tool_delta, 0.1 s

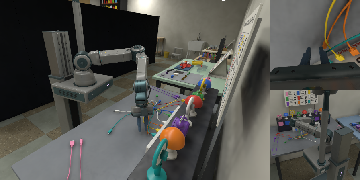R 63 493 583, 9 92 -37, 97 1 26, 24. Camera 526, 2 42 91, 100 -4 0

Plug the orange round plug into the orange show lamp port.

R503516500500500499500
